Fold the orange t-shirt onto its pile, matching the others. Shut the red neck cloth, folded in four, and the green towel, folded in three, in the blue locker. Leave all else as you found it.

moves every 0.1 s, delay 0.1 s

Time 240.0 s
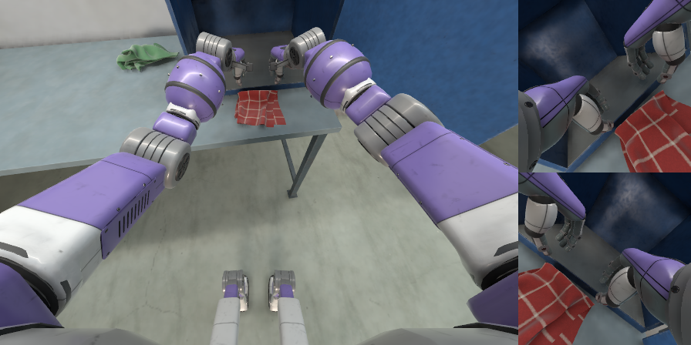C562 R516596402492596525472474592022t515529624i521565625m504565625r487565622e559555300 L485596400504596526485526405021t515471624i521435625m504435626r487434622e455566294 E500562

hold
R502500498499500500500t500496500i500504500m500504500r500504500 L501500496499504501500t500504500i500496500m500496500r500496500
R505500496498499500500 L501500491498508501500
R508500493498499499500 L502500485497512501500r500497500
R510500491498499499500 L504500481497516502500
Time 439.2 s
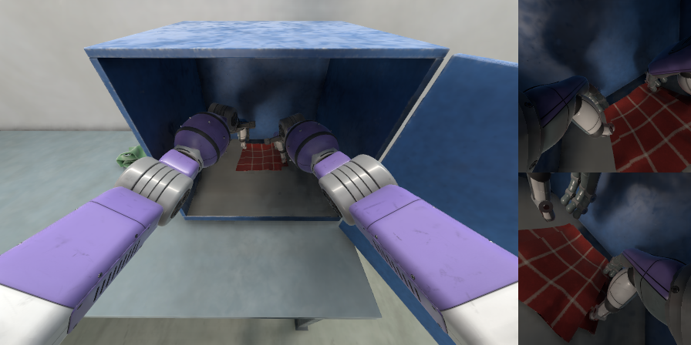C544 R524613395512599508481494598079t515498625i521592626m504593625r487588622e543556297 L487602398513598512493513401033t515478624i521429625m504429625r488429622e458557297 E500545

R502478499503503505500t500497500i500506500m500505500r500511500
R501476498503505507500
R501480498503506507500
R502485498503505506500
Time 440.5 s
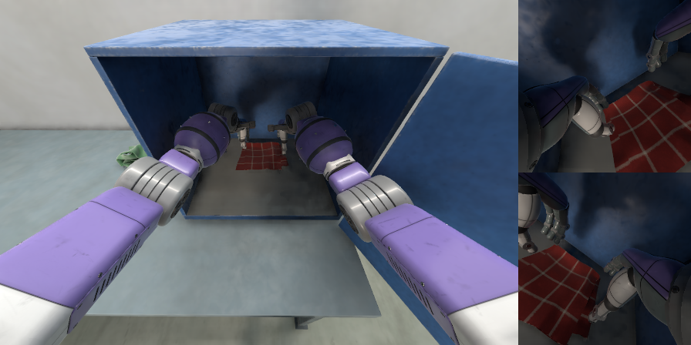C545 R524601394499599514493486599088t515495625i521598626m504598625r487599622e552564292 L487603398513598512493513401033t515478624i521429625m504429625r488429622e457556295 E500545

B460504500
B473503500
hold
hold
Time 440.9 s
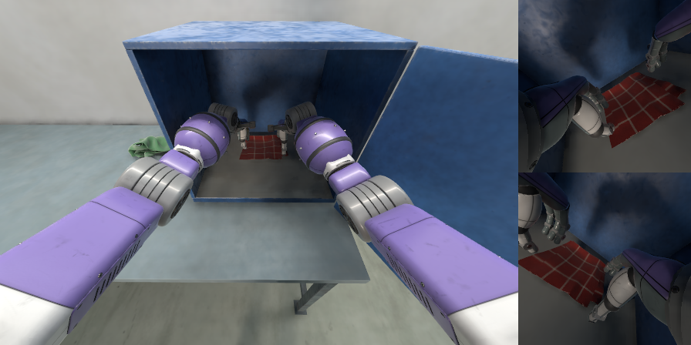C544 R524599395499599515493485599088t515495625i521598626m504598625r487599622e553565295 L487601399513598513493514401033t515478624i521429625m504429625r488429622e458557298 E500545

hold
hold
hold
hold
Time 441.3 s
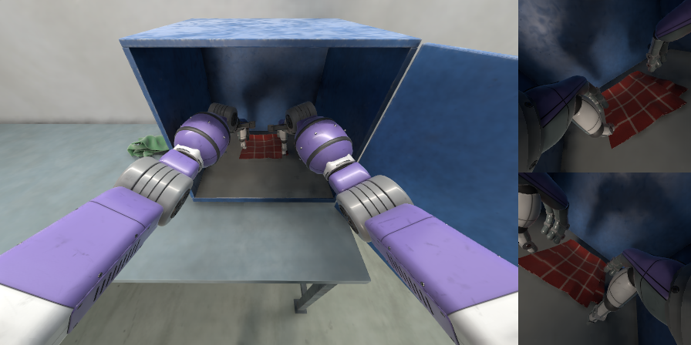C545 R524600395499599514493486599088t515495625i521598626m504598625r487599622e552564293 L487602398513598512493513401033t515478624i521429625m504429625r488429622e458556296 E500545

hold
hold
hold
hold
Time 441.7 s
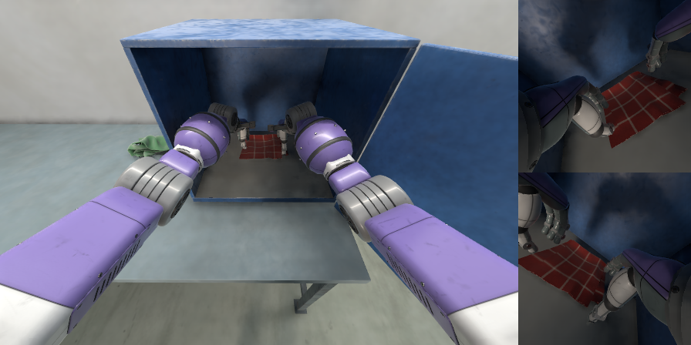C544 R524600395499599514493486599088t515495625i521598626m504598625r487599622e552564294 L487602398513598512493513401033t515478624i521429625m504429625r488429622e458557297 E500545

B506500500
B518500500
B527500500
B526500500
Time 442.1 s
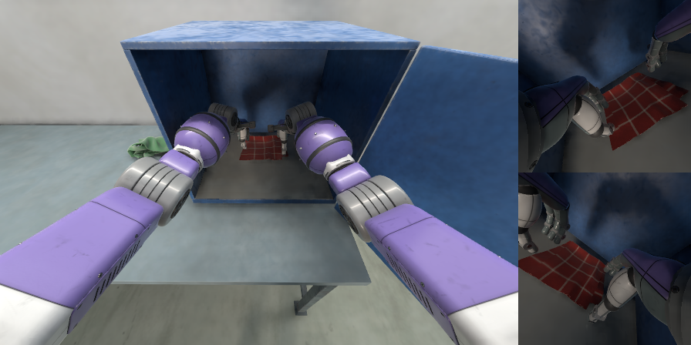C544 R524599395499599515493485599088t515495625i521598626m504598625r487599622e552565295 L487601399513598513493514401033t515478624i521429625m504429625r488429622e458557298 E500545

B515500500
hold
hold
hold
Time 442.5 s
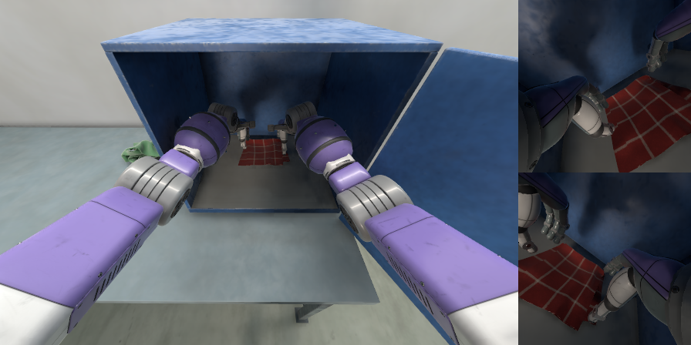C545 R524601394499599514493486599088t515495625i521598626m504598625r487599622e552564293 L487602398513598512493513401033t515478624i521429625m504429625r488429622e458556296 E500545

hold
hold
hold
hold
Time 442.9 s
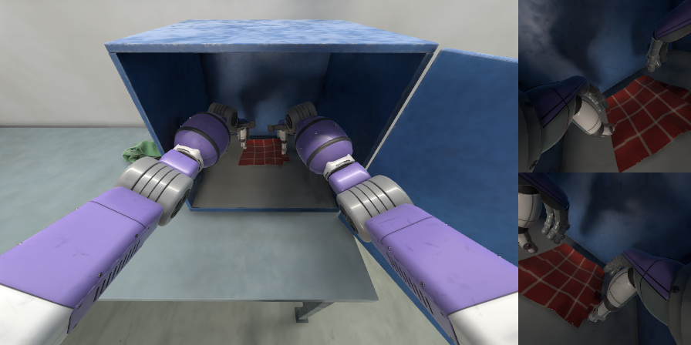C545 R524600395499599514493486599088t515495625i521598626m504598625r487599622e552564293 L487602398513598512493513401033t515478624i521429625m504429625r488429622e458557296 E500545

hold
hold
L499503497499500501500t500502500i500498500m500498500r500498500
L499506493498500503500
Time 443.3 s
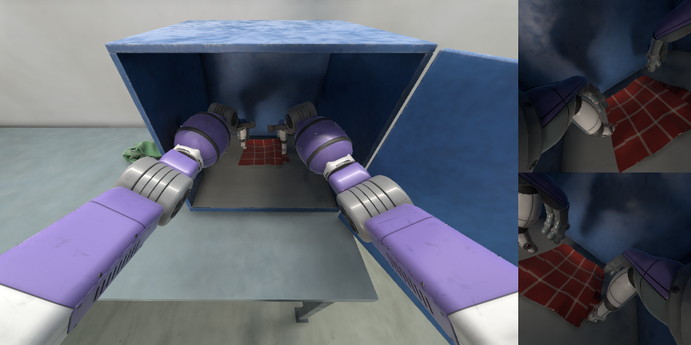C544 R524600395499599514493486599088t515495625i521598626m504598625r487599622e552564294 L487602398513598512493513401033t515478624i521429625m504429625r488429622e458557297 E500545

L498510489496500504500
L497513487495500505500
L497514486494500506500
L497513486494500505500
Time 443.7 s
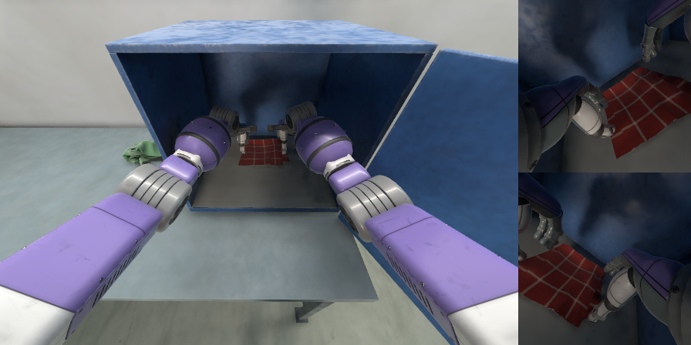C544 R524600395499599514493485599088t515495625i521598626m504598625r487599622e552564294 L486606394507599507492508401037t515479624i521427625m504427625r488427622e456560295 E500545

L498511488495500504500
L498508492497500503500
L499504496498500502500
hold
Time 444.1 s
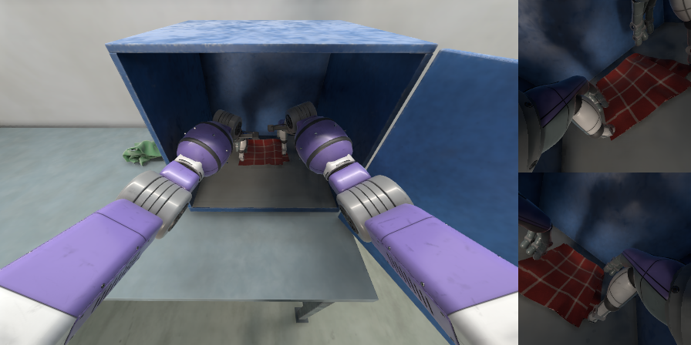C544 R524600395499599515493485599088t515495625i521598626m504598625r487599622e552564294 L485611389501600501492501400037t515479624i521427625m504427625r488427622e456563294 E500545

hold
hold
L498506503500499500500
L497511506500497500500
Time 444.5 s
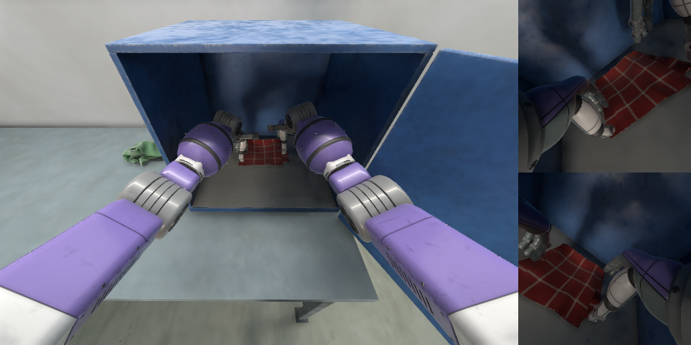C544 R524600395499599515493485599088t515495625i521598626m504598625r487599622e552564294 L485611388500600500492500400037t515479624i521427625m504427625r488427622e456563294 E500545

L498508504
hold
hold
hold
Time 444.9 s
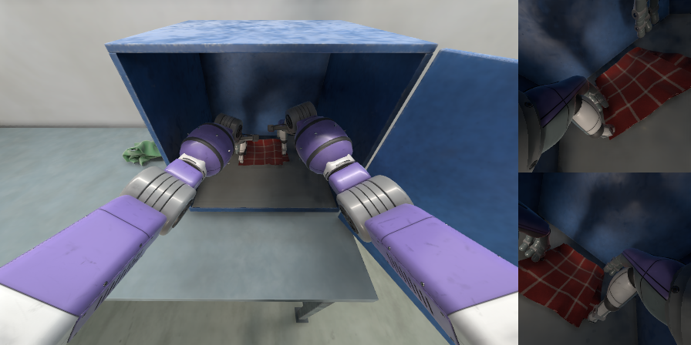C544 R524600395499599515493485599088t515495625i521598626m504598625r487599622e552564294 L484614390500600500495500400037t515479624i521427625m504427625r488427622e458561295 E500545

L500502500
L500503501
L500503500
L500503500
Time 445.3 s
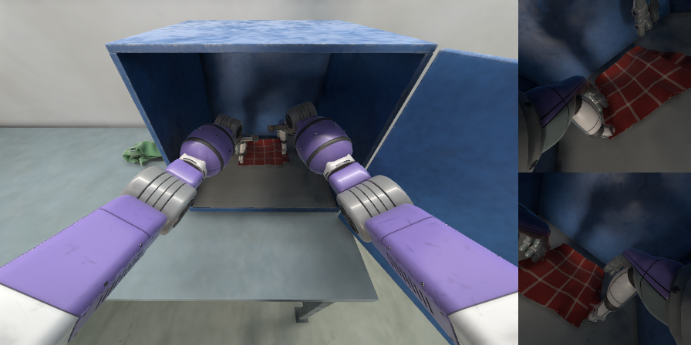C544 R524600395499599515493485599088t515495625i521598626m504598625r487599622e552564294 L484614390500600500495500400037t515479624i521427625m504427625r488427622e459561295 E500545

hold
L500504500
Lt500500501i500499501
L499504499
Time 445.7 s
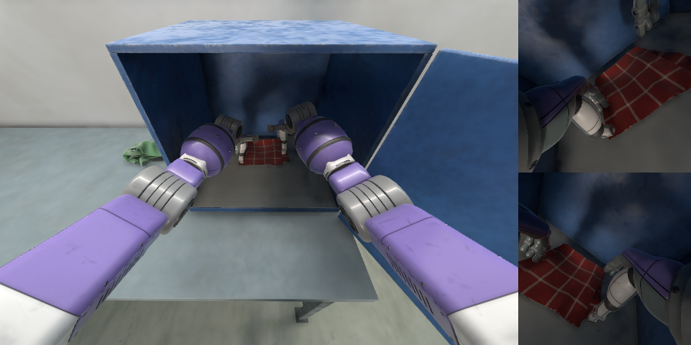C544 R524600395499599515493485599088t515495625i521598626m504598625r487599622e552564294 L484615390500600500494500400037t515480624i521428625m504427625r488427622e459560295 E500545

Lt500499501
hold
Li500498500
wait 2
Lt500493500i500506500m500505500r500505500
Li500506500
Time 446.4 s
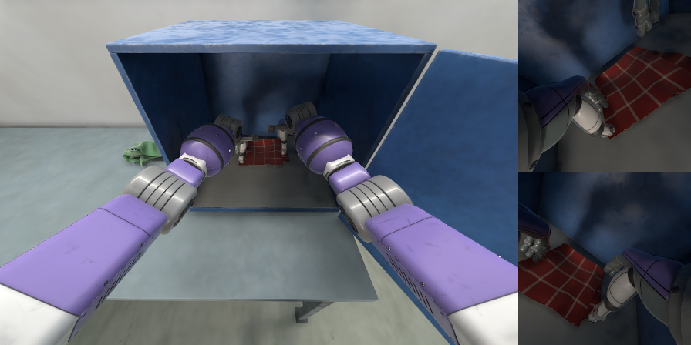C544 R524600395499599515493485599088t515495625i521598626m504598625r487599622e552564294 L484614390500600500494500400037t515479625i521427626m504427625r488427622e459560295 E500545

Lm500505500r500505500
Lt500493499i500506499m500505500r500505500
Li500506499m500505500r500505500
Lt500495500i500505500m500505500r500505500
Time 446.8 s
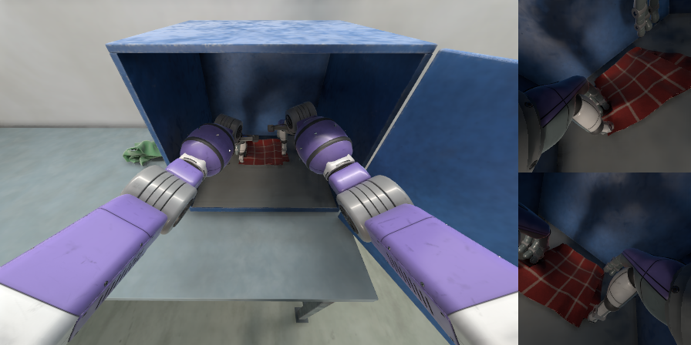C544 R524600395499599515493485599088t515495625i521598626m504598625r487599622e552564294 L484614390500600500494500400025t515473625i521433626m504433625r488432622e459560295 E500545

Lt500497500i500504500m500505500r500505500
Lt501497500i500504500m500505500r500505500
Lt501496500i500505500m500505500r500505500
Lt501496500i500504500m500505500r500505500
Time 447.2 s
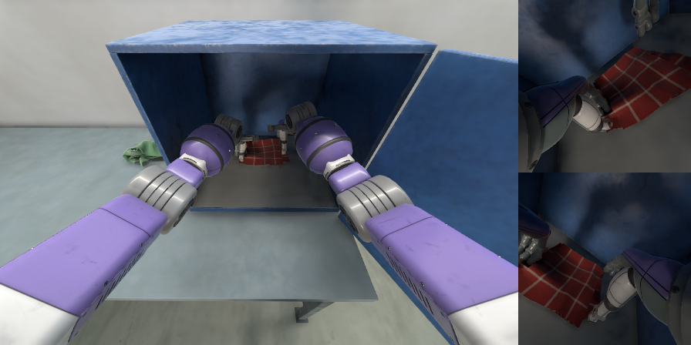C544 R524600395499599515493485599088t515495625i521598626m504598625r487599622e552564294 L484614390500600500494500400014t514468624i521439625m504439625r488439622e459560295 E500545

Lt500496500i500504500m500505500r500505500
Lt500496500i500505500m500505500r500505500
Lt500496500m500505500r500505500
Lt500496500i500505500m500505500r500505500
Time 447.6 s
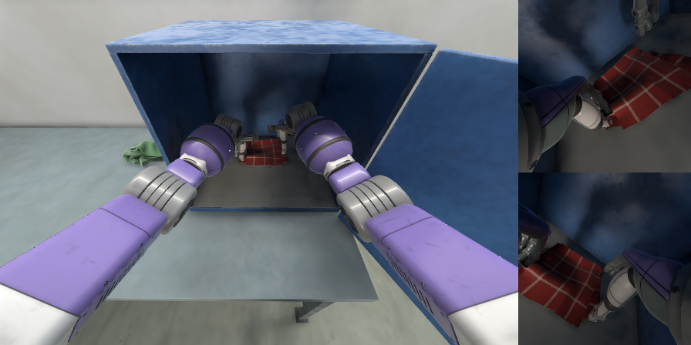C544 R524600395499599515493485599088t515495625i521598626m504598625r487599622e552564294 L484614390500600500494500400004t515464624i521444625m504445625r488445622e459560295 E500545

Lt500495500i500506500m500505500r500505500
Lt500495500m500505500r500505500
L499505499t500493500i500506499
Lt501490497i499507498m500503498
